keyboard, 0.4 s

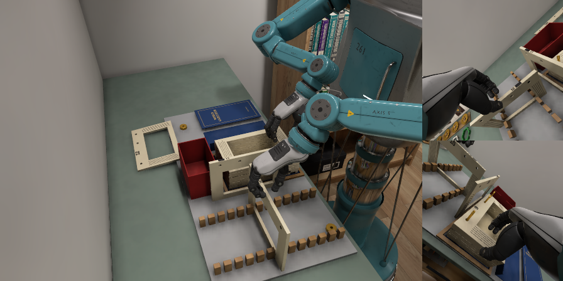R 187 647 795, -4 100 -4, -96 -5 -28, 46, tips 15 17 124, 24 77 125, 7 77 125. L 98 569 509, 0 100 0, 96 0 27, 17, tips 15 -31 125, 23 -63 125, 7 -63 125. Base. Camera 748, -3 64 77, 100 5 0

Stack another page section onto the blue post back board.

R> r78 L> x1
